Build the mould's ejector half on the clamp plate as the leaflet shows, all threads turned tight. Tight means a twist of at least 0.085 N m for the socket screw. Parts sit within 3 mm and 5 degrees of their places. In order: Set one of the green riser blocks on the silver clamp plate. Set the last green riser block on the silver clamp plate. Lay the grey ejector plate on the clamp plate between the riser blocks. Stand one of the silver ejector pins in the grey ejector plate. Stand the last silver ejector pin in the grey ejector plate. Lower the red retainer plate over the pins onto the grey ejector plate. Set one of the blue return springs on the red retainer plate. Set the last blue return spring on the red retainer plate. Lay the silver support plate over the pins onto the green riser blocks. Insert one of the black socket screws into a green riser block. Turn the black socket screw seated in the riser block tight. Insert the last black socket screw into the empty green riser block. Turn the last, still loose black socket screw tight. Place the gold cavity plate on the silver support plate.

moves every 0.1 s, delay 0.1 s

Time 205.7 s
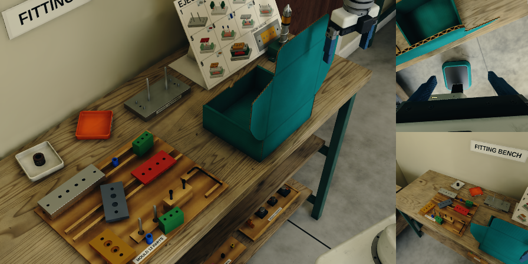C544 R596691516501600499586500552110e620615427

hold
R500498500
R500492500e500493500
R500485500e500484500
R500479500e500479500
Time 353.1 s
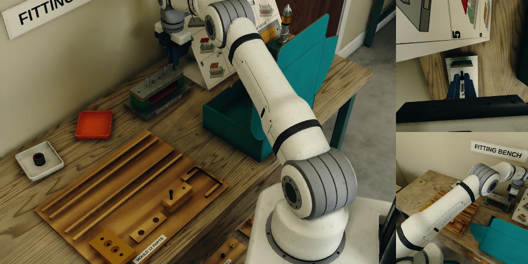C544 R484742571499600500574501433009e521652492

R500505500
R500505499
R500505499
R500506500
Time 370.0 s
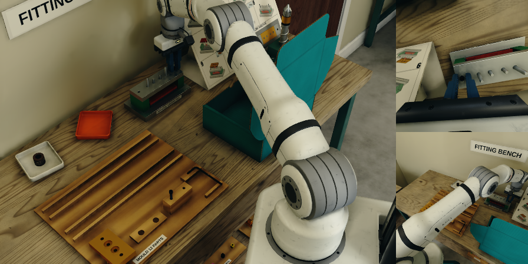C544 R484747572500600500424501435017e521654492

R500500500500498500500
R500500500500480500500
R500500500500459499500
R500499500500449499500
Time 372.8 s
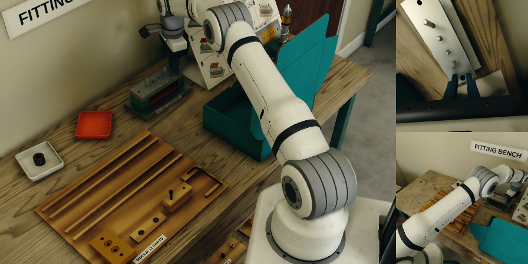C544 R484747572501600500457500590018e520655492

hold
hold
hold
R500500499500502500500
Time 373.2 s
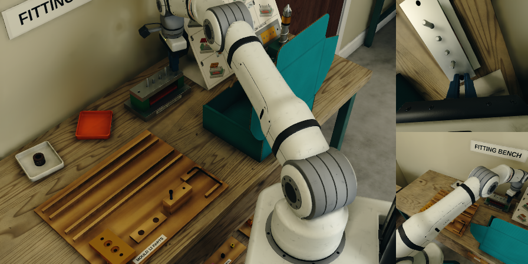C544 R484746572501600500458500591009e520655492

R500500499500520500500
R500500499500541500500
R500500499500552500500
R500500499500554501500
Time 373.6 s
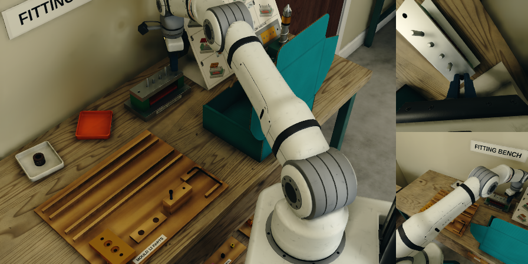C544 R484747572501600501497500600009e520655492

R500500499500554501500
R500500499500553501500
R500500499500553500500
R500500499499553500500
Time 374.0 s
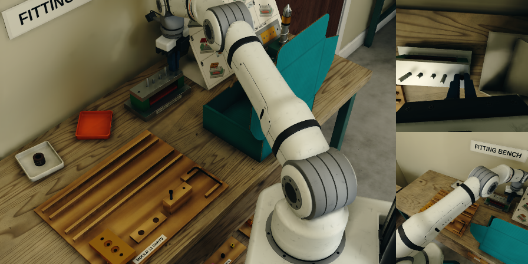C544 R484747572501600501570499571009e520655492

R500500499499554501500
R500500499500552501500
R500500499500540501500
R500500499500526500500
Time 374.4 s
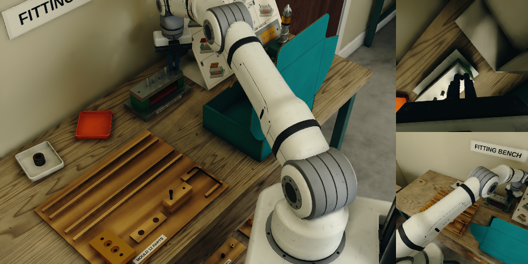C544 R484747572501600500600499502009e520655492

R500500499500519500500
R500500499500518500500
R501500499500518500500
R501500499500519501500
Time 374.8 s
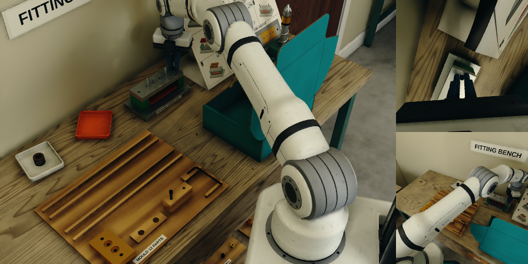C544 R484747572501600500596499471009e520655492

R501500499500531501500
R501500499500545500500
R501500499499551500500
R501500499500553501500
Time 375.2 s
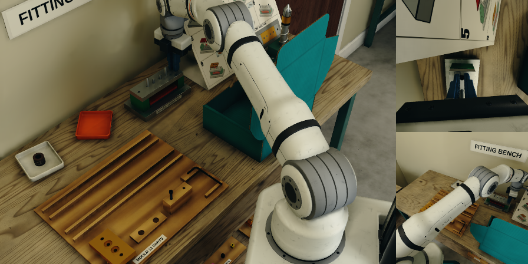C544 R484747572501600501574500433009e520655492

R501500499500554501500
R501499499500554500500
R501499499499553500500
R501499499500553500500
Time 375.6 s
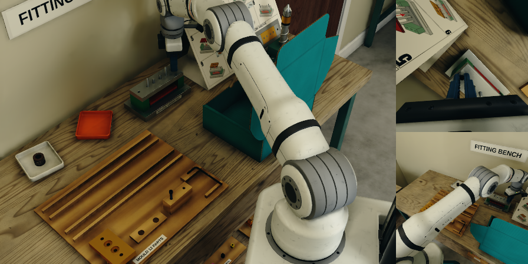C544 R484747572501600501493501400009e520655492

R501499499500554500500
R501499499500551501500
R501499499500533501500
R501499499500513500500
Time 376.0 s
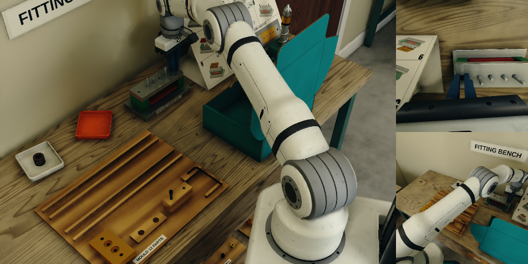C544 R484747572500600501427501432009e520654492

hold
hold
R500499500500500500500
hold
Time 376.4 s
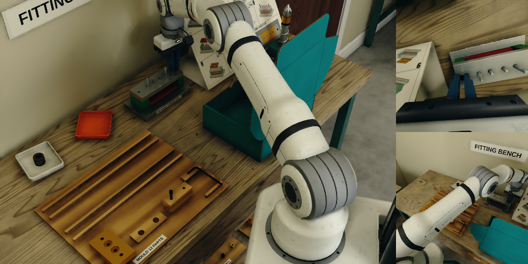C544 R484747572501600501423501436009e520655492

hold
hold
R500499500500500500510
R500499500500500500508
hold
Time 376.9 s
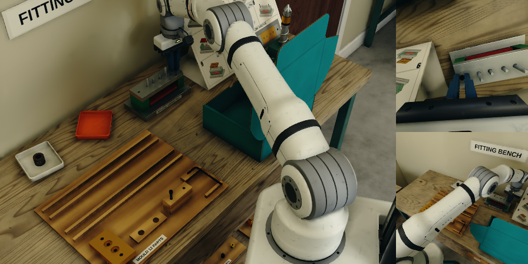C544 R484747572501600501423501436018e520655492

hold
hold
R501501499
R501501499500498500500
R500500499499483500500
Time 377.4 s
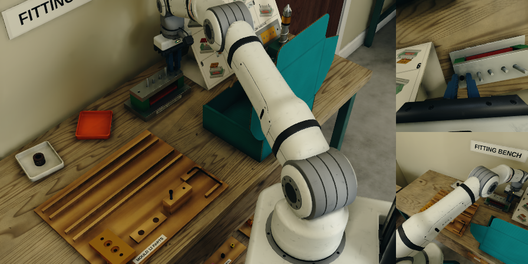C544 R484747572501600501424501435017e520654492

R500499500499462499500
R500500500500450499500
R500500499500447500500
R500500499500447500500
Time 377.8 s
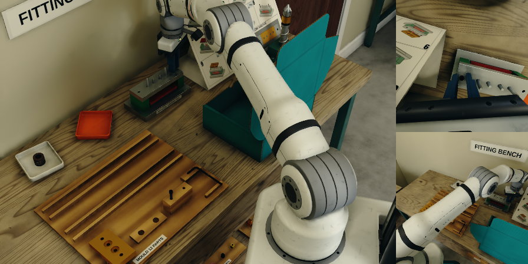C544 R484747571501600500480500402017e520655492

R501500500500447500500
R500500500500446500500
R500499500500446500500
R500499500500447500500
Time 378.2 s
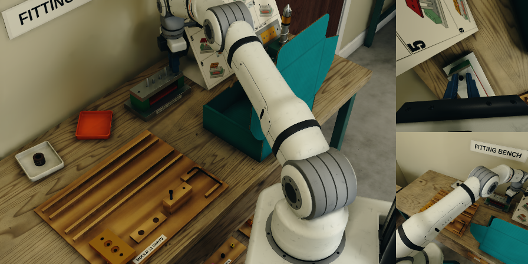C544 R484747571501600500558500418017e520654492

R500500500500447499500
R500500500500447499500
R500500500500446500500
R500500500500446500500
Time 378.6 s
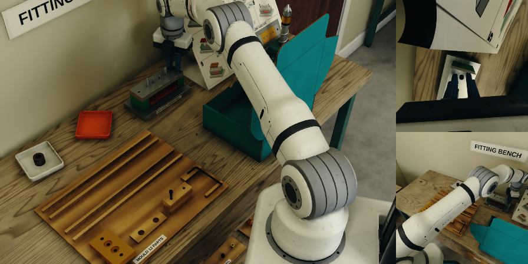C544 R484747571501600500599499485017e520654492

R500499500500447499500
R500499500500447499500
R500500500500446500500
R501500500500446500500
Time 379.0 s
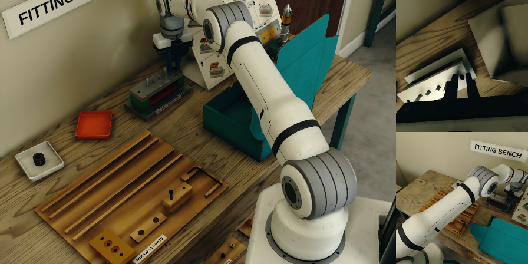C544 R484747572501600500579499561017e520654492

R500500500500447499500
R500500500500447499500
R500500500500446500500
R501499500500446500500
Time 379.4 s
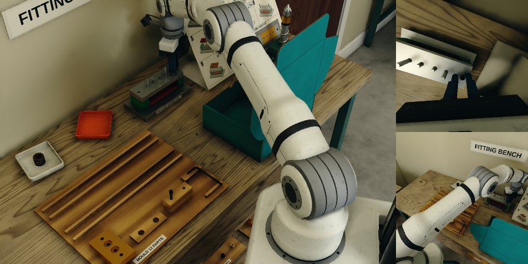C544 R484747572501600500510500599017e520655492

R500499500500448499500
R500500500500463499500
R500501500500484500500
hold
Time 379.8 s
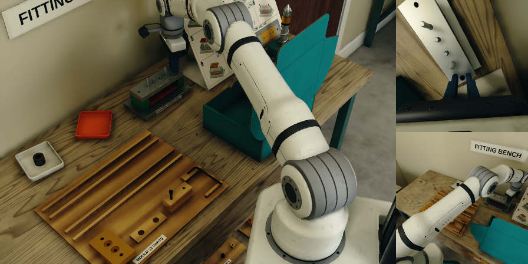C544 R484747572501600500458500591017e520655492

R500499500
R500499500500500500483
hold
hold
hold
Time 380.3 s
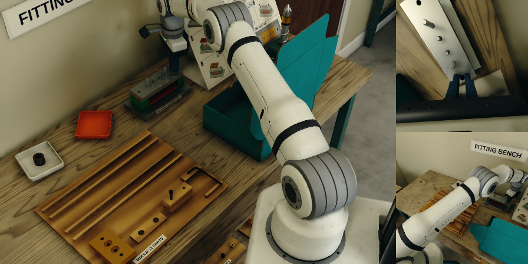C544 R484747572501600500458500591009e520655492

R500499499500501500500
R500499499500516500500
R500499499500538500500
R500499499500550500500
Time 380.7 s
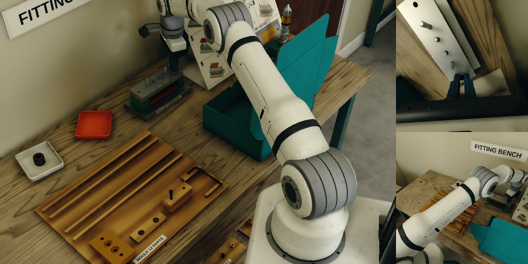C544 R484747572501600501467500594009e520655492

R500499499500553500500
R500499499500554501500
R500499499500554501500
R500499499500553501500
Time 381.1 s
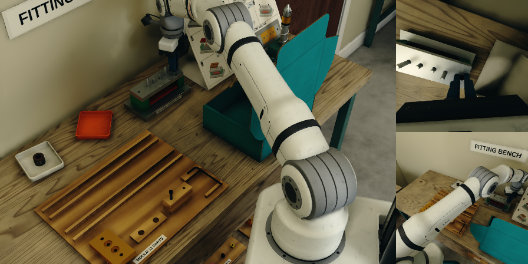C544 R484747572501600501552499586009e520655492

R500499499500553500500
R500499499500553501500
R500499499500553501500
R500499499500554501500
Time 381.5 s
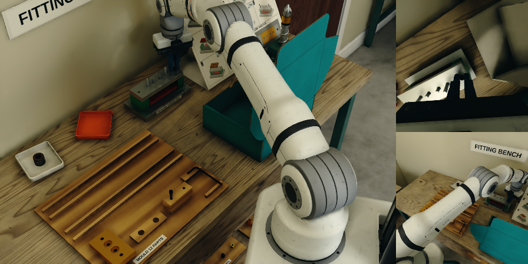C544 R484747572501600501597499523009e520655492

R500499499499554501500
R500499499500553501500
R500499499500553500500
R501499499500554500500
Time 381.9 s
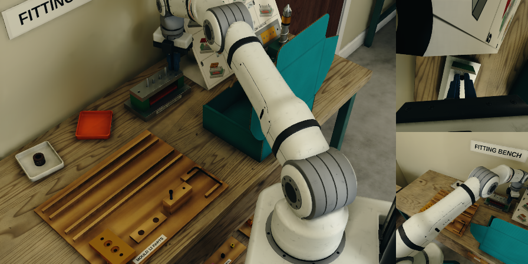C544 R484747572501600501584499445009e520655492

R501499499500554501500
R501499499500553501500
R501499499500553501500
R501499499500553500500
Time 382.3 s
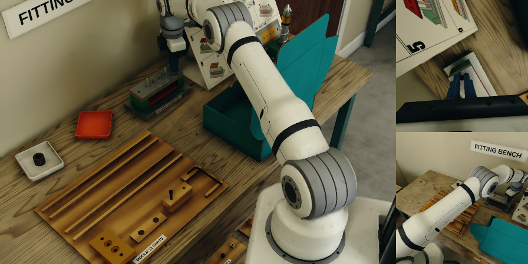C544 R484747572501600500518500402009e520655492

R501499499500554500500
R501499499500554500500
R501499499500553500500
R501499499500537500500
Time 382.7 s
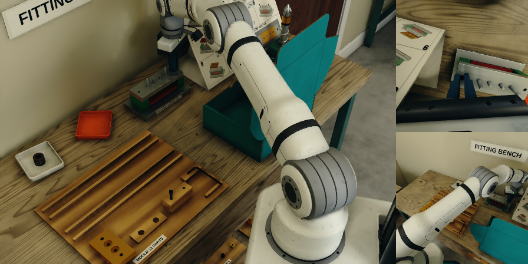C544 R484747572501600500441501419009e520655492

R501499499500516500500
hold
hold
R501499499500499500510
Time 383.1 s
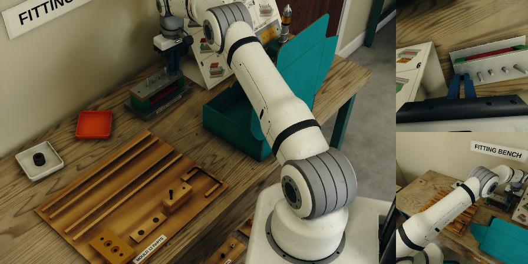C544 R484747572501600500423501436009e520655492

R501499499500499500508
hold
hold
R500500500
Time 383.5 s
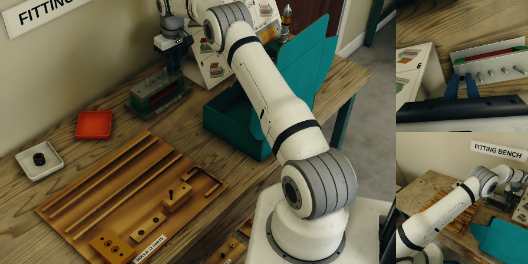C544 R484747572501600500424501435017e520655492

R500499500500484500500
R500499500500462500500
R500500500500450500500
R500500500499447500500
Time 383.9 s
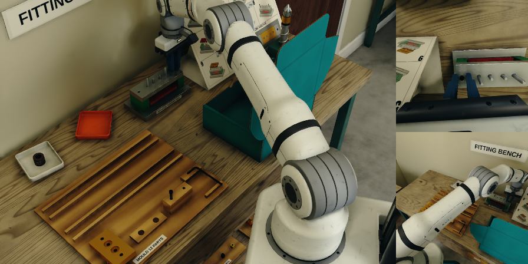C544 R484747572501600501452501412017e520654492

R500500500500447500500
R500500500500447500500
R500499499500446499500
R500500500500446499500
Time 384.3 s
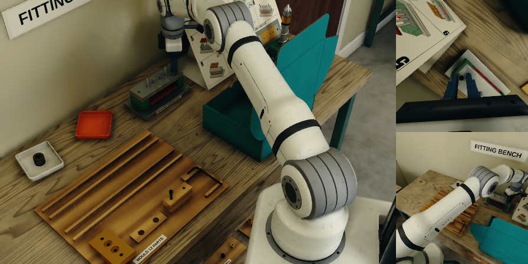C544 R484747572501600500530500405017e520655492

R500500500500447500500
R500500500500447500500
R500499500500447500500
R500500500500446499500
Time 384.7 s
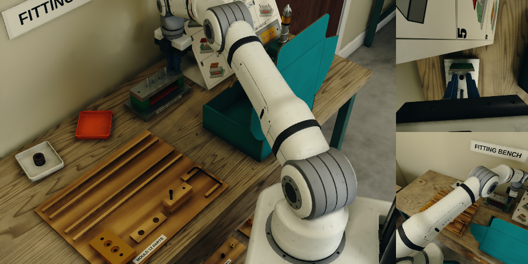C544 R484747572501600500590500456017e520654492

R500500500500446499500
R500500500500447500500
R500499500500447500500
R501499500500447499500
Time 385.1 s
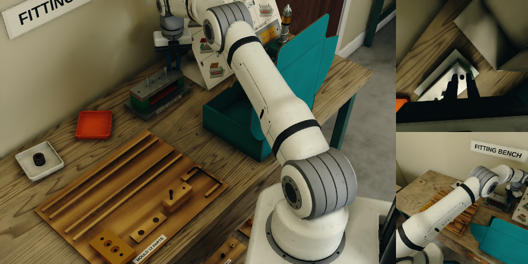C544 R484747572500600500594499534017e520654492

R500500500500447499500
R500500500500447500500
R500500499500446500500
R500500500500446499500
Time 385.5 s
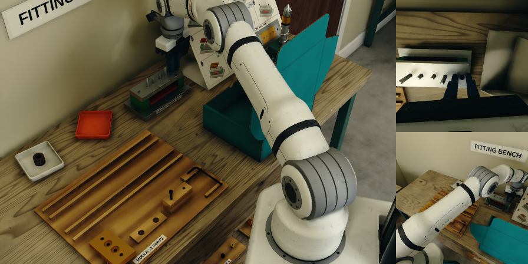C544 R484747572501600500549499587017e520655492

R500500500500447499500
R500500500500448500500
R501499500500463500500
R500499500500484500500
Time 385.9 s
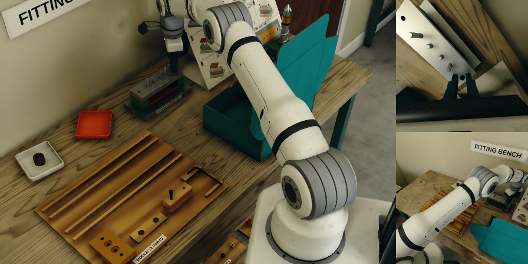C544 R484747572501600500465500594017e520655492

hold
hold
R501500500500500500483
hold
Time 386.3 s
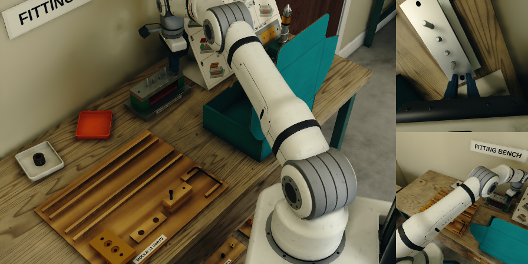C544 R484747572501600500458500591017e520655492

hold
hold
R500501499500501500500
R500501499500516500500
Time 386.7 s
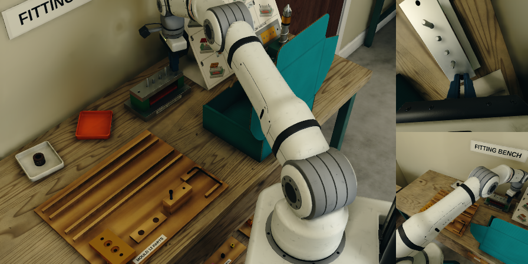C544 R484747572500600500459500591008e520655492

R500501499500538500500
R500501499500550500500
R500501499500553500500
R500501499500553500500
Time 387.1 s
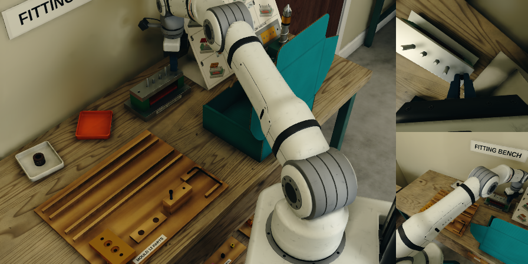C544 R484747572501600501524499597008e520655492

R500501499500553501500
R500501499500554501500
R500501499500554501500
R500501499499553501500
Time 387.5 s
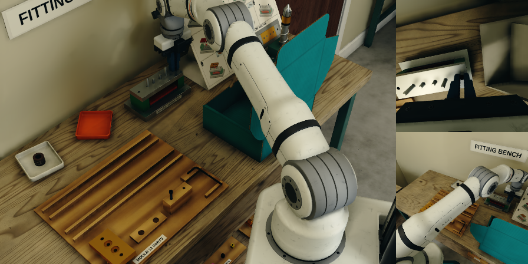C544 R484747572501600501587499550008e520655492

R500501499499553501500
R500501499500554500500
R501500499500554500500
R501500499500553501500
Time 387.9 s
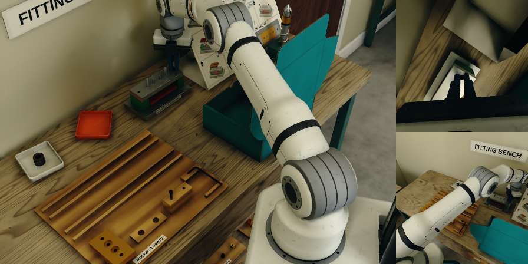C544 R484747572501600501596499472008e520655492

R501500499500553501500
R501500499500553500500
R501500499499553500500
R501500499500554501500
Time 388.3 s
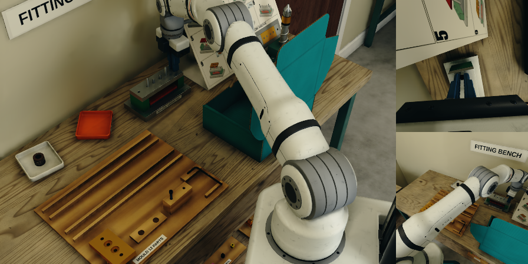C544 R484747572501600500547500411008e520655492

R501500499500554501500
R501500499500553500500
R501500499499553500500
R501500499499543500500
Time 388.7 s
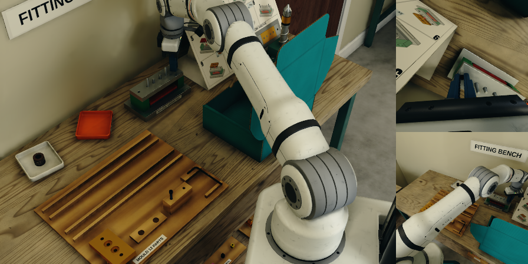C544 R484747572501600500468501405008e520655492

R501500499500528500500
R501500499500520500500
R501500499500518500500
R501500499500518500500
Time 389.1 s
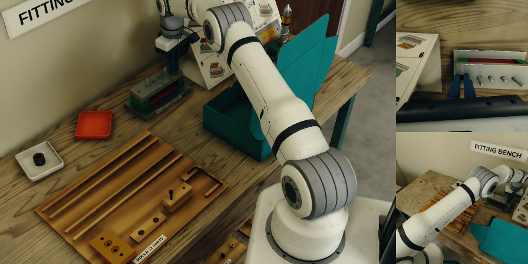C544 R484747572501600500436501423008e520655492

R501500499500517500500
R501500499500512500500
hold
hold
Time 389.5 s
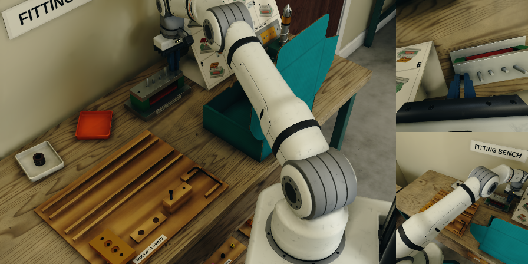C544 R484747572501600501424501435008e520655492

R500499500500500500500
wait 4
R500499500500500500510
hold
hold
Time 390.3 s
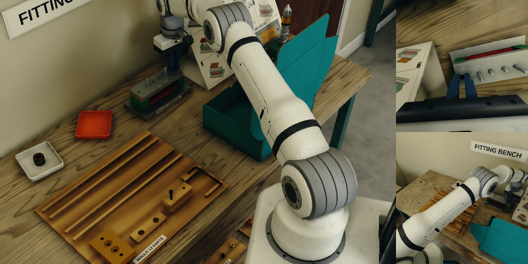C544 R484747572501600501423501436018e520655492

hold
R501500499
hold
R501499499500487500500
R500499500499466500500
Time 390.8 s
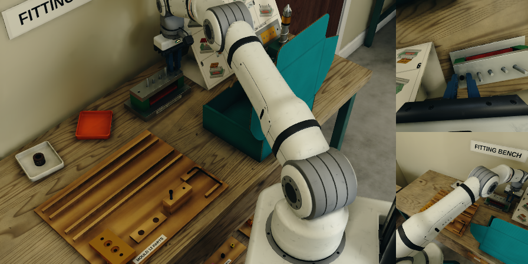C544 R484747572501600501425501434018e520654492

R500499500499452500500
R500500500500448500500
R500500499500447500500
R500500499500447499500
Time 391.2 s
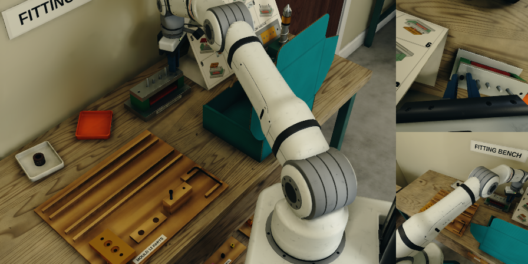C544 R484746572501600500486500401018e520655492

R500500500500447500500
R500500500500447500500
R501499500500447500500
R500500500500447500500
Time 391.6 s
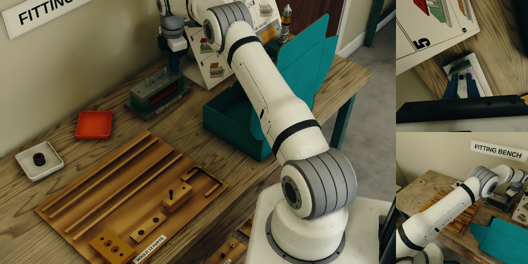C544 R484747572501600500561500421018e520654492

R500500500500447500500
R500500500500447499500
R500499500500447499500
R500500500500447500500
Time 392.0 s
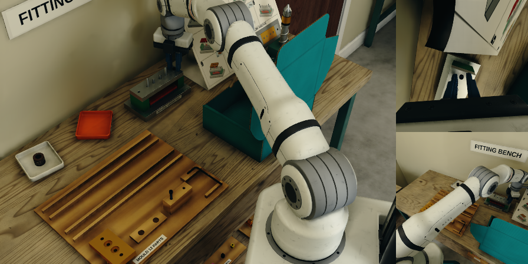C544 R484746572501600500599499489018e520655492

R500500500500447500500
R500500500500447500500
R500499500500447499500
R500500500500447499500
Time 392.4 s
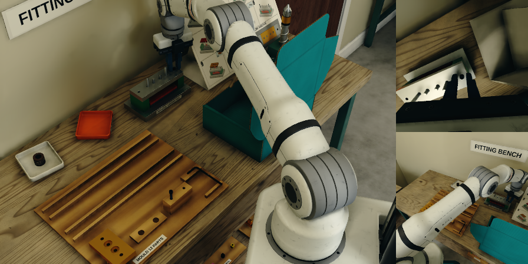C544 R484747572501600500577499564018e520655492

R500500500500447500500
R500500500500447500500
R501499500500447500500
R500500500500447499500
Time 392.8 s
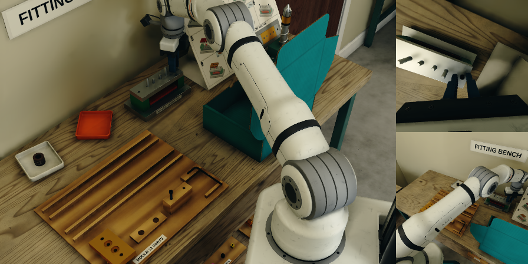C544 R484747572501600500508500600018e521655492

R500500500500459499500
R500500499500480500500
hold
hold
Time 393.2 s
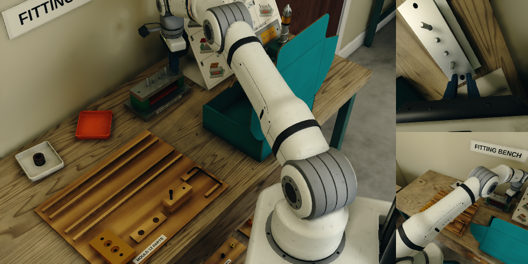C544 R484747571501600500461500592018e520654492

hold
R500500501500500500482
hold
R500500500
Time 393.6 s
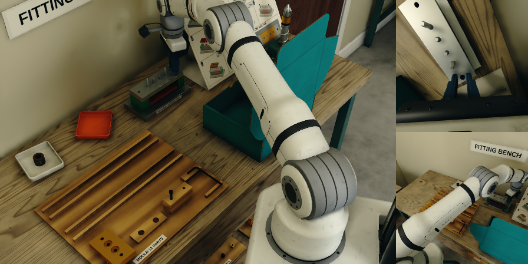C544 R484747572501600500461500592011e520655492

hold
hold
hold
R500500499500512500500
